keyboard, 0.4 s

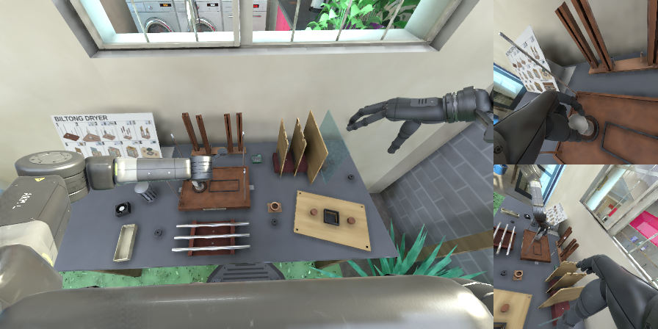R 329 338 331, -18 98 12, -82 -21 53, 96, tips 15 -12 123, 21 106 124, 4 106 125, -13 107 122, -28 104 102. L -202 625 378, 0 100 0, 73 0 -68, 13, tips 3 -26 127, 31 -63 125, 6 -45 70, -10 -42 62, -22 -41 56. Base. Head -2 54. Camera 712, 0 81 59, 100 0 0

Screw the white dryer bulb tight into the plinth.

R> a1 L> z10 thumb 3 16 0 index -4 -16 2
